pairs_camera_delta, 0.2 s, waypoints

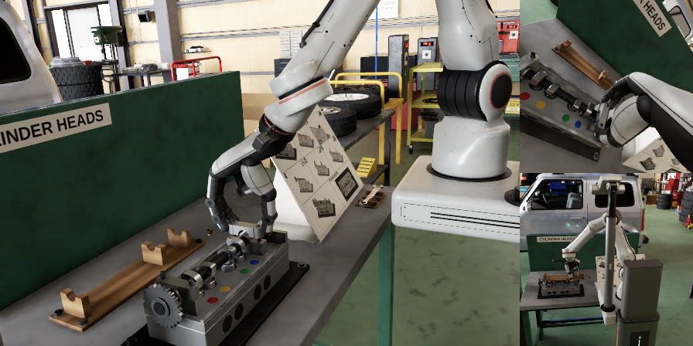R -26 96 871, 13 92 37, -85 -9 52, 64, tips 21 23 176, 34 111 178, 8 106 177, -14 61 80, -31 59 72. Base. Camera 476, -6 -95 -29

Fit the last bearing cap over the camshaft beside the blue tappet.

position x=+1 y=+8 z=+3 rotation rx=+0.0 ry=+0.0 rz=+0.1 grip=-14 thumb thumb_x=+1 thumb_y=+14 thumb_z=-2 index index_x=-2 index_y=-11 index_z=-1 middle middle_x=+1 middle_y=-5 middle_z=-1 ring ring_x=+0 ring_y=+0 ring_z=+0 little little_x=+1 little_y=-1 little_z=+1 | base forward=+0 left=+0 turn_left=+0.0
